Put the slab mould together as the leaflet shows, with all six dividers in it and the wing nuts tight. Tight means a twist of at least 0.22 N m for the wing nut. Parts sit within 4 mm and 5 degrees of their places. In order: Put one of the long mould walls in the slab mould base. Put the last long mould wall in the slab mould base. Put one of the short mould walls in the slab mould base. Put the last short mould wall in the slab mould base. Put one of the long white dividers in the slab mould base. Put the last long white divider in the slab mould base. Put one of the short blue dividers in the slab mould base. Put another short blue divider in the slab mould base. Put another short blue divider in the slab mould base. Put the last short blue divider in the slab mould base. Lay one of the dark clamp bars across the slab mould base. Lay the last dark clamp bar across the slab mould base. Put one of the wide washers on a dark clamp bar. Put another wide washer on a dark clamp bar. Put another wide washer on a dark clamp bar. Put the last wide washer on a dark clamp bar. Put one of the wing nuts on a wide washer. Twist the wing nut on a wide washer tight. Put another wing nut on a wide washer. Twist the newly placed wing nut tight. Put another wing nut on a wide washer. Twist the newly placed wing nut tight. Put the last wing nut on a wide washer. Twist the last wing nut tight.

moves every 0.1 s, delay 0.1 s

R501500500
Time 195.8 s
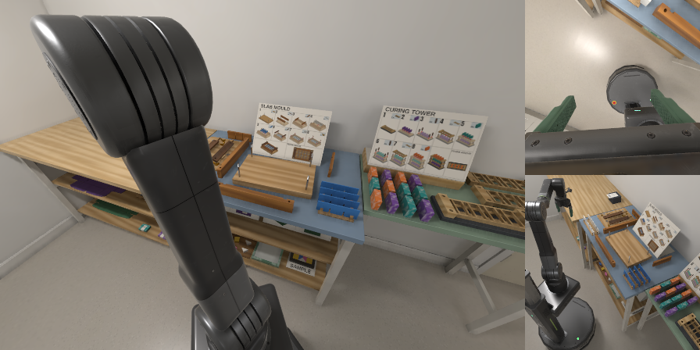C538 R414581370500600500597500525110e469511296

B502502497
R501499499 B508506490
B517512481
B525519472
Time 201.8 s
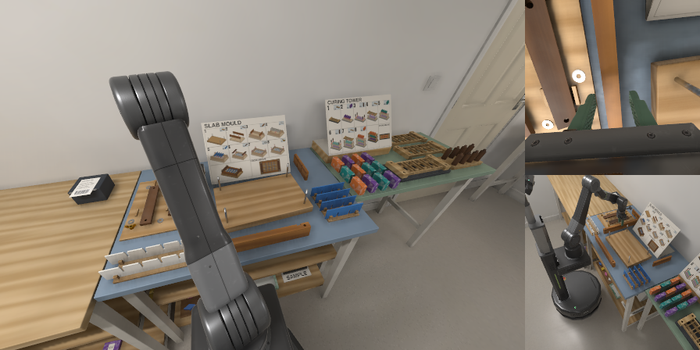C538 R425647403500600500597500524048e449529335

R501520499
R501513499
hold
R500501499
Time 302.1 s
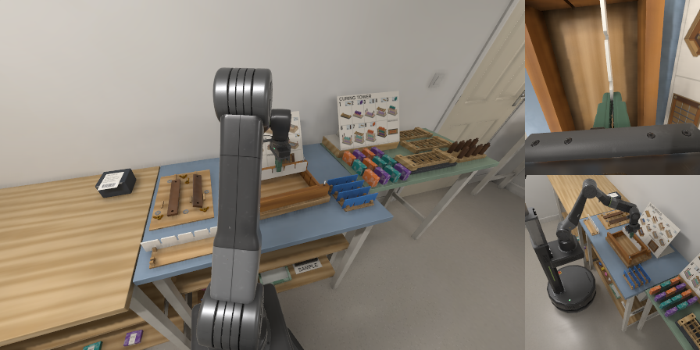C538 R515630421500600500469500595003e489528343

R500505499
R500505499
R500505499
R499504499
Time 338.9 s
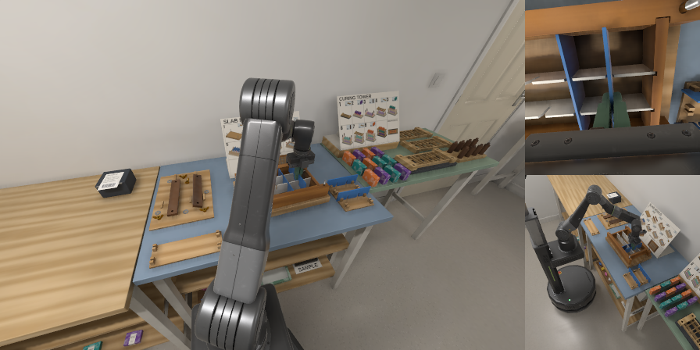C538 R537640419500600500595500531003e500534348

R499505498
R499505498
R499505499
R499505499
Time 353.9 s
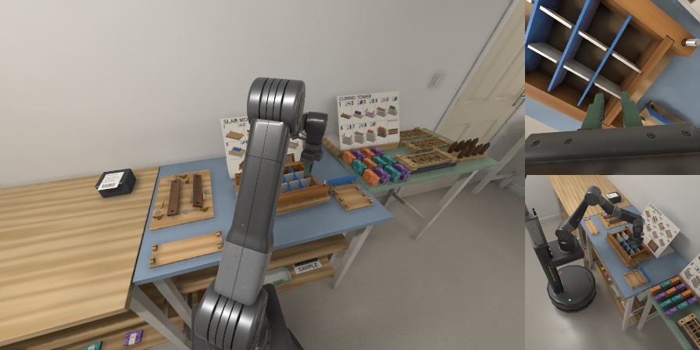C538 R550632418499600500553500585024e504533346

R552499510500473500500
R552499510500473500500
R551500510501473499500
R550501510501473499500
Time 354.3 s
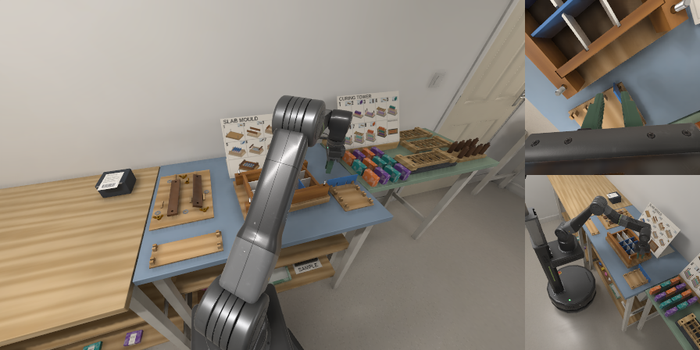C538 R574632423499600500514500599024e517544353

R545502509500476499500
R538503508500480500500
R527504505501486500500
R517505502501491499500
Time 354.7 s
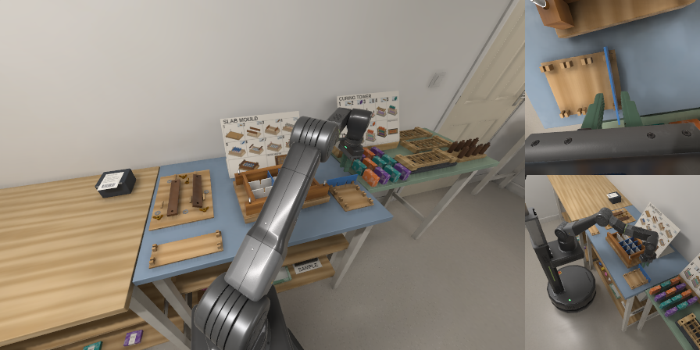C538 R592633427499600500480500598024e529558360

R508503500500495499500
hold
hold
R499499499
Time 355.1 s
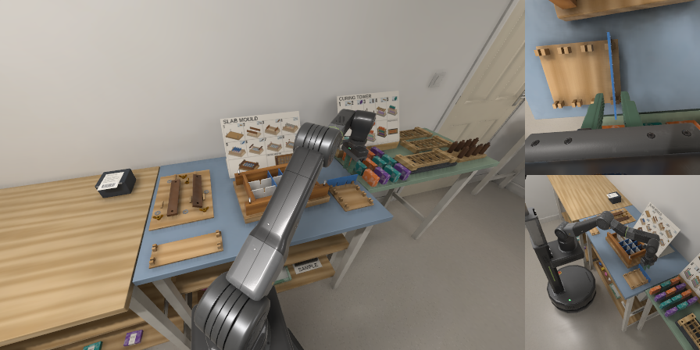C538 R596635428500600500474500597024e532563361

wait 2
R499505499
R499513499
R498522499
R498526500501500500500
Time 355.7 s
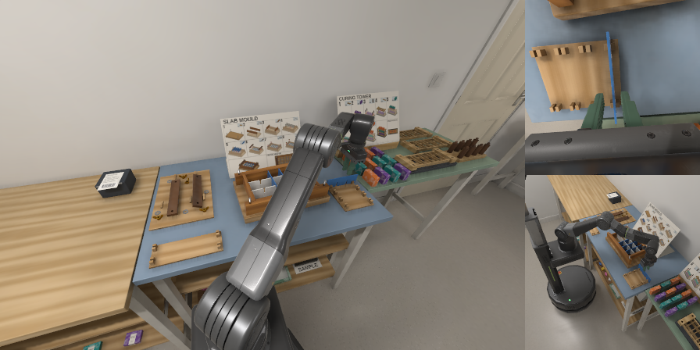C538 R596639428500600500474500597024e532564362

R499526499
R500522499
R499516499
R499510499
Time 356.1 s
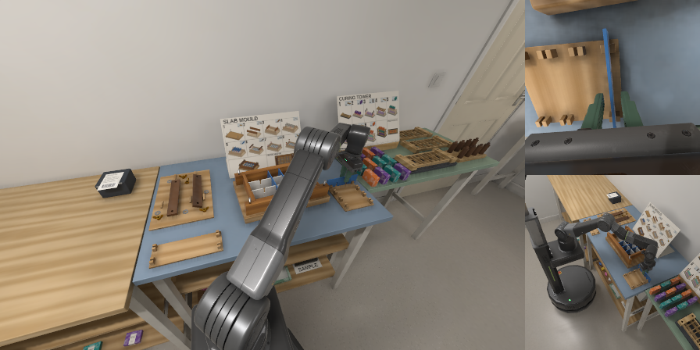C538 R595650428500600500474500597024e533567363

hold
hold
R500499499500500500476
hold
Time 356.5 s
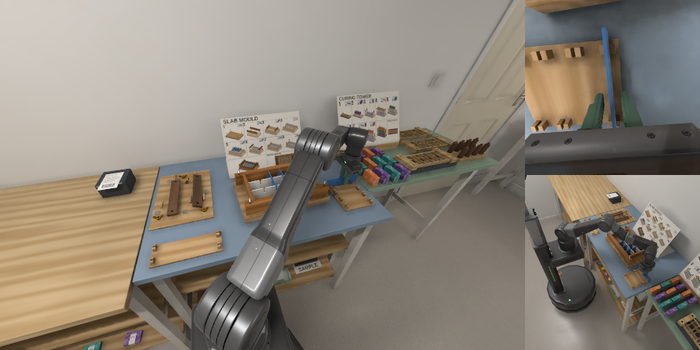C538 R595652428500600500474500597024e533568363

hold
hold
hold
hold
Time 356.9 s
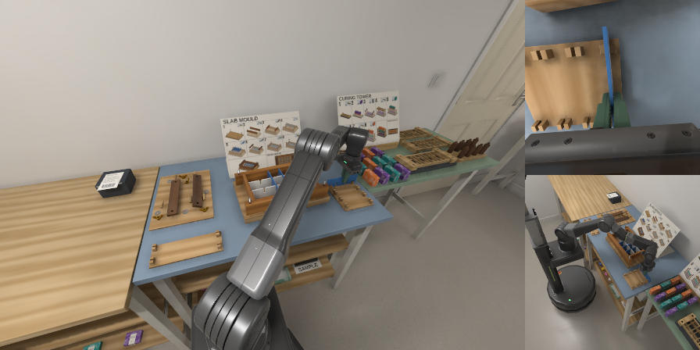C538 R596652428500600500474500597003e533568363

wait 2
R499489499
R498478498
R495465497500502500500
R490456497500504500500
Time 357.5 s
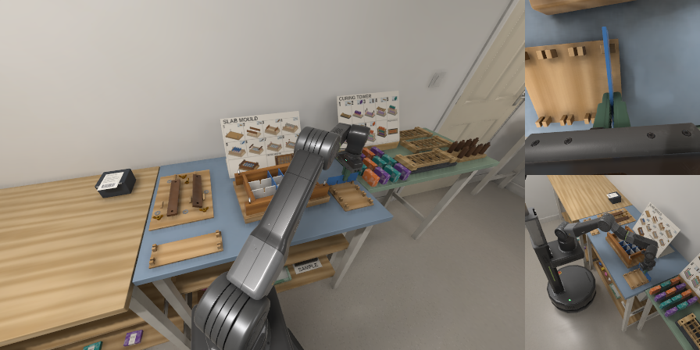C538 R595648428500600500474500597003e533566363

R478454494500510500500
R465457491500515500500
R453466488500520500500
R446478486500524500500
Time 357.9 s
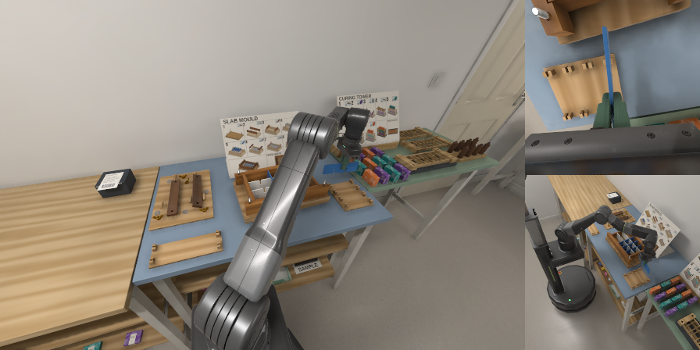C538 R586629426500600500489500599003e525553357

R442489486500525500500
R441495485500526501500
R441497485500526501500
R441498485500526501500
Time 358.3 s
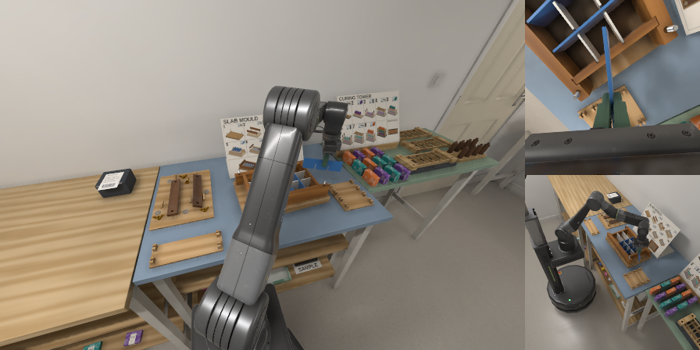C538 R561623420500600501527499596003e510536347

R441499485499526501500
R441499486499526501500
R441499486500526500500
R441500485500526500500
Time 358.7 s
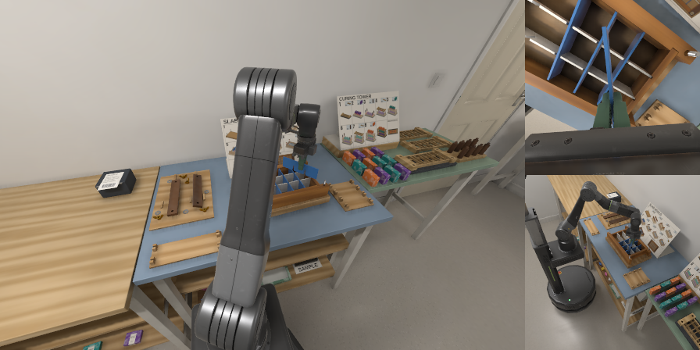C538 R535623414500600500563500578003e497527339

R441501485500526501500
R443504486500525501500
R451508487500522501500
R461511490500518501500
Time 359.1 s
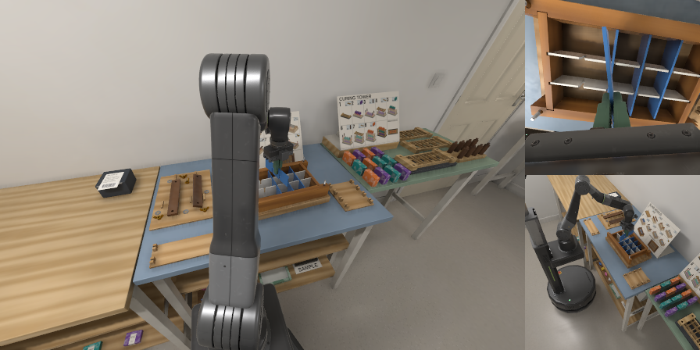C538 R510624409500600500588500548003e486521331

R476512494500511501500
R489511497500505500500
R497507498
hold
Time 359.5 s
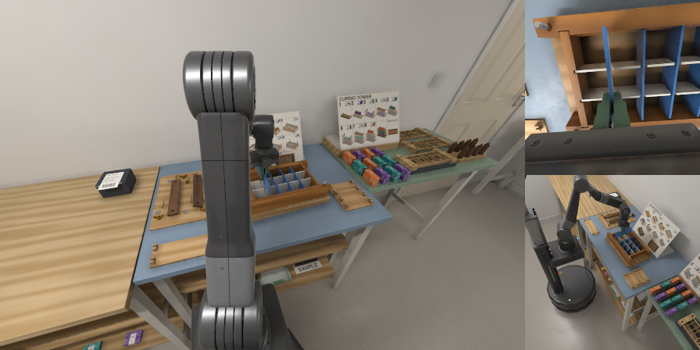C538 R498630406500600500595500531003e481520330

hold
hold
hold
R500501499
R500503499
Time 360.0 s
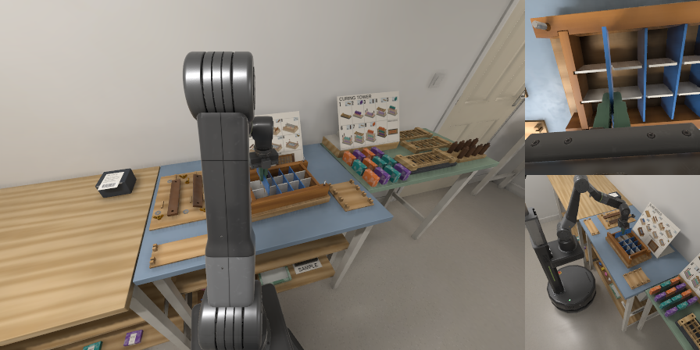C538 R498630406500600500595500531003e481521330

R500504499
R500504499
R500505498
R500505498
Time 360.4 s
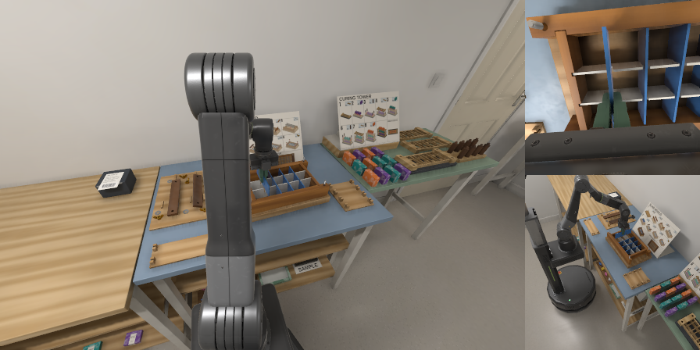C538 R498633406500600500595500531003e481521331

R500505499
R500505499
R500505499
R500504499
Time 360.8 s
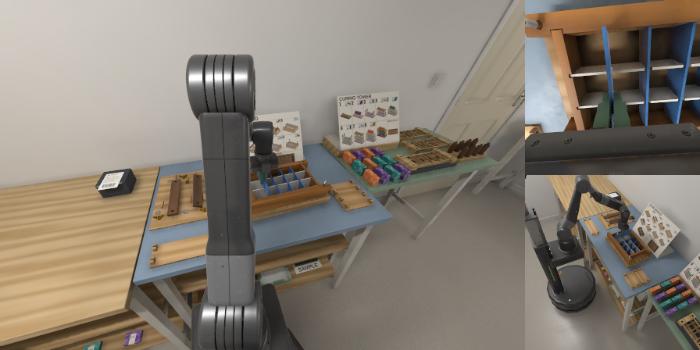C538 R498635406500600500595500531003e481522332

R500504499
R500505499
R499505499
R499504499
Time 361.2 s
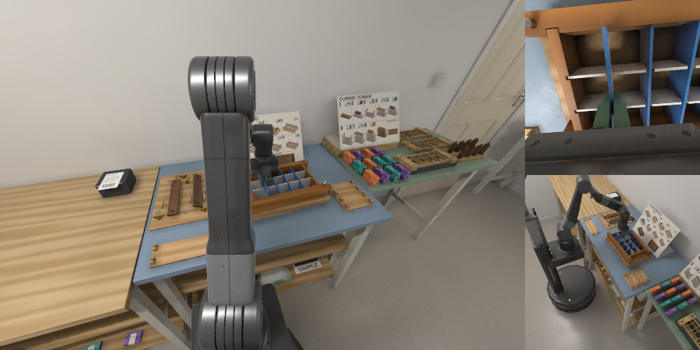C538 R498638406500600500595500531003e481522334

R500504499
R500505499
R500505499
R500505499
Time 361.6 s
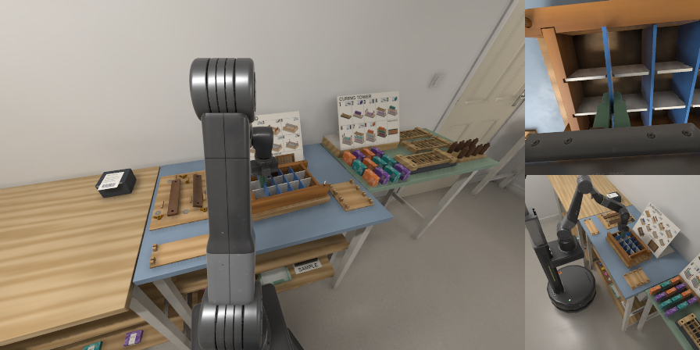C538 R498640406500600500595500531003e481523336

R500505498
R500505498
R499504499
R499504499
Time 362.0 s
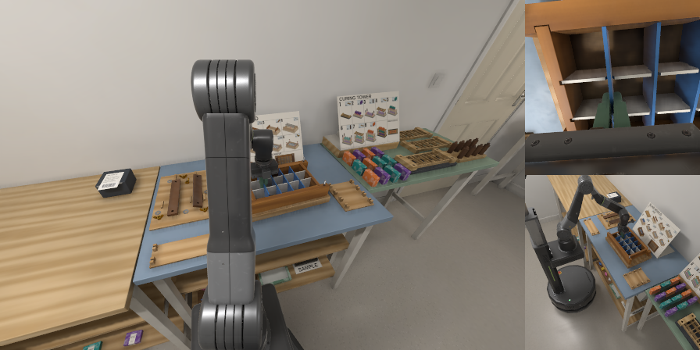C538 R498643406500600500595500531003e481524337

R500505499
R500505499
R500504499
hold
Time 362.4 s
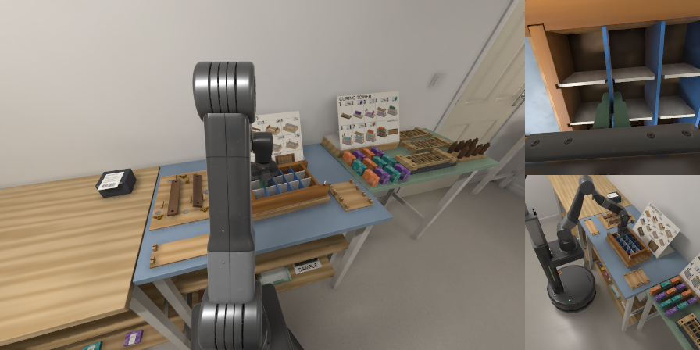C538 R498645406500600500595500531003e481525338

hold
R500500499500500500521
hold
hold
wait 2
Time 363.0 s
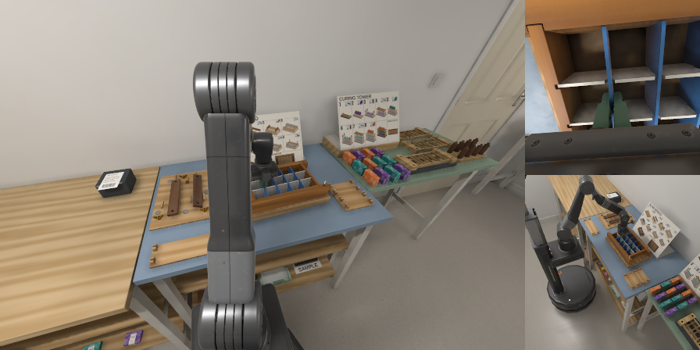C538 R498645406500600500595500531014e481525339

hold
R499497499
R499490499
R498481499500500501524
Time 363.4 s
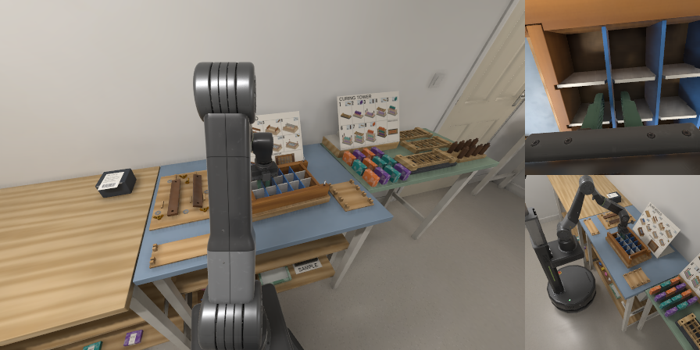C538 R498645406500600500595500531024e481525338

R492473500
R482470503500500503500
R465477507499501505500
R453486509498501507500
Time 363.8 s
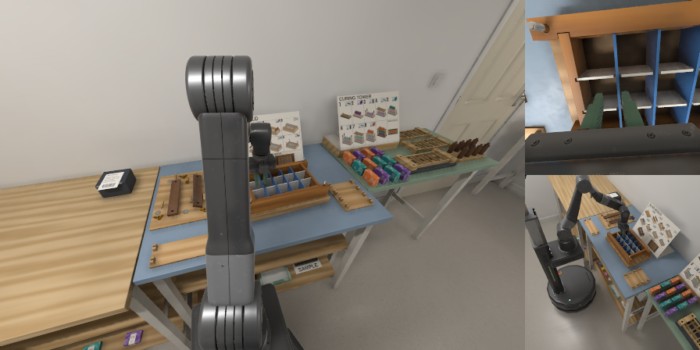C538 R494635407497600500595502531037e480522333

R448493510497501508500
R448496510497501509500
R448498510498501509500
R447499510498501508500
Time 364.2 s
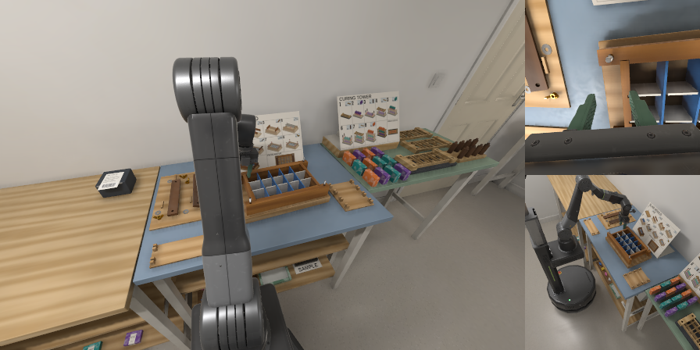C538 R469631412485599496595516528048e473524336

R447500511498501508500
R448501511498501509500
R448503510497501509500
R450506510497501509500
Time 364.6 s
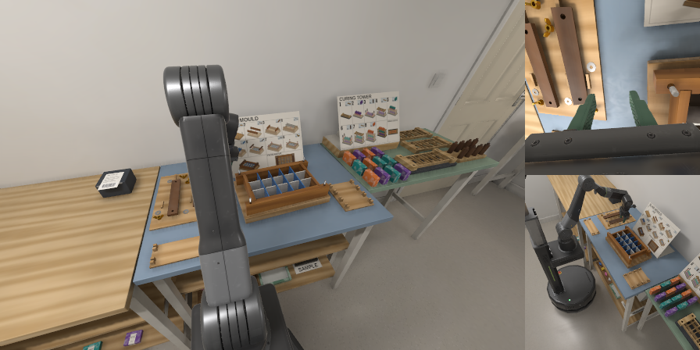C538 R449631417474596494593526527048e468527340

R455510509498501508500
R464513507499501506500
R478514504500500504500
R490513502500500502500
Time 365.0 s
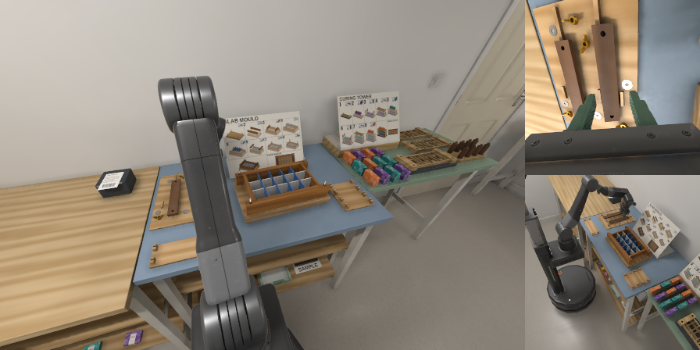C538 R428636421464593490589538524048e460534348

R497507501
hold
hold
hold
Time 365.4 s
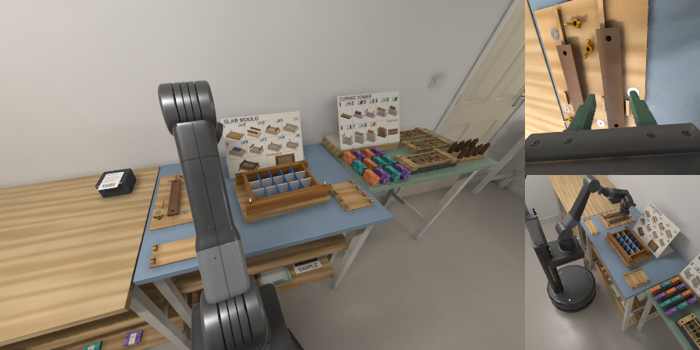C538 R426639422463592490589539524048e459535349

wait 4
R499505499
R496512498
R492520497
R489525496
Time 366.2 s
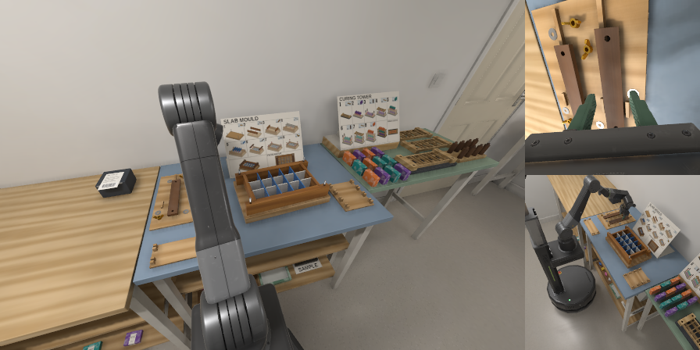C538 R426642422463592490589539524048e459536350

R490525496
R491521496
R494514497
R496509498
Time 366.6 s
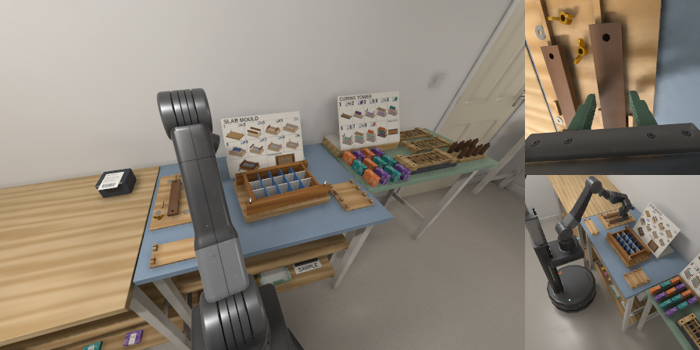C538 R421652420463592490589539524048e455540353

hold
hold
R500500499500500501460
R500500499500500501460
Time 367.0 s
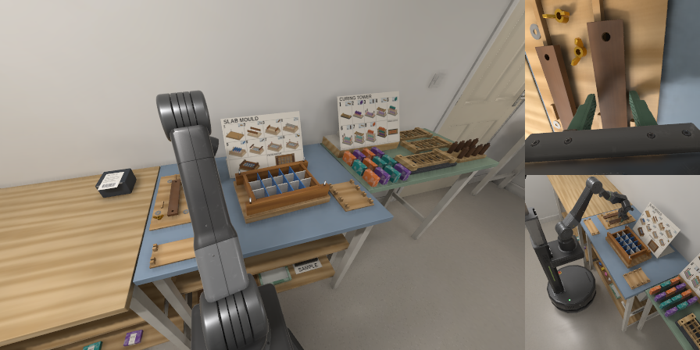C538 R420655420463592490589539524048e454541354

R500500499500500500460
hold
R500500499500500500460
hold
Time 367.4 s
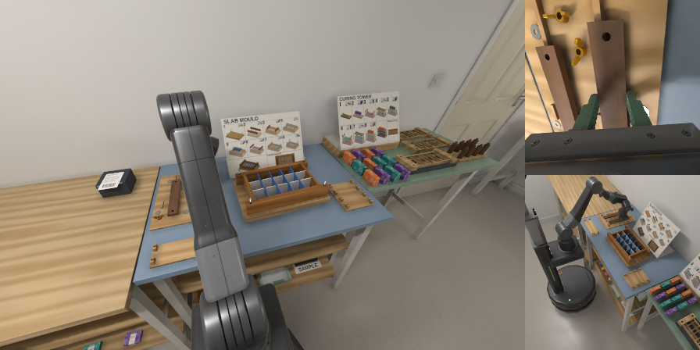C538 R420655420462592490589539524039e454541354

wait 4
R501492499
R501481499
R504468500
R508459500
R517456501500500499500
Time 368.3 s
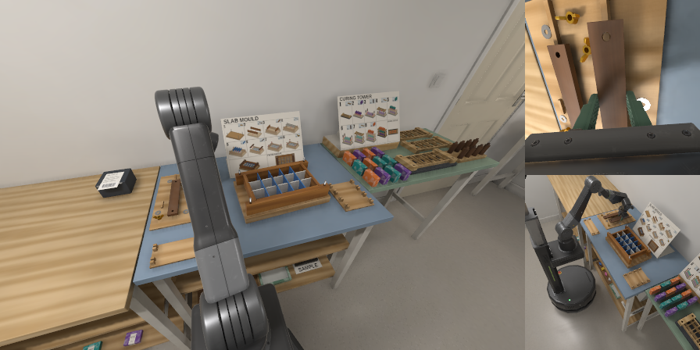C538 R421645420462592490589539524039e457536349

R527457501500500497500
R537464502501499497500
R544472503501499497500
R549482503501500496500
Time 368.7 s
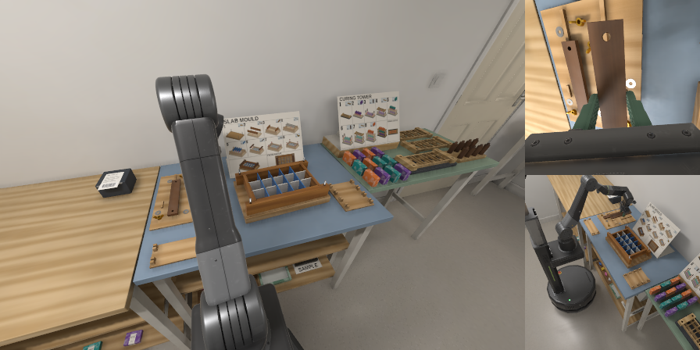C538 R432629421465593491590536525039e463531344

R551490503502500495500
R552495503502499495500
R553498503501499495500
R553500503501500495500
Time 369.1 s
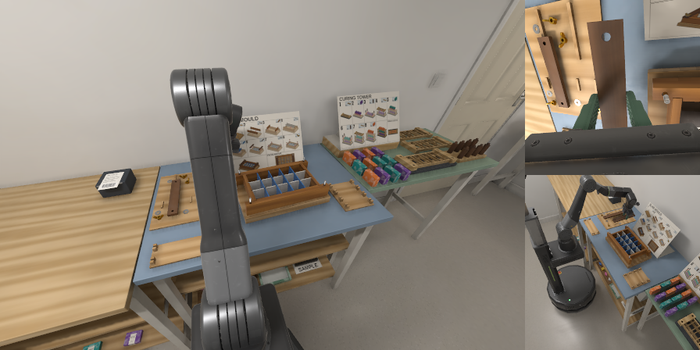C538 R454624423471596493592530526039e471528342

R553500503501500496500
R553500503501499496500
R553500504502499495500
R553499504502500495500
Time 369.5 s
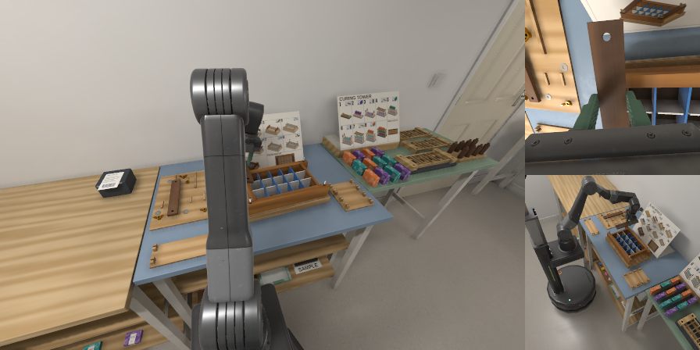C538 R478624424477597494593524528039e479528344

R553499503501500495500
R553500503501499495500
R552500503502499495500
R552499503502500495500
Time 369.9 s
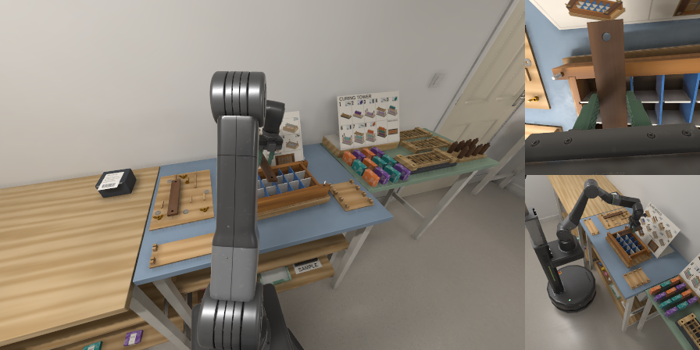C538 R502624426484599496594516529039e487530346

R553499503501500495500
R553499503501500495500
R552500503502499495500
R552500503502499495500
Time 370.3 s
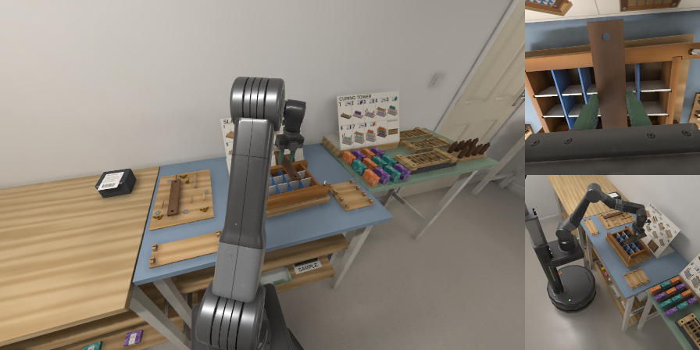C538 R526624428491600498595509529039e496533349

R551501503501500495500
R545503502501500496500
R537504501501499497500
R525505501501500497500
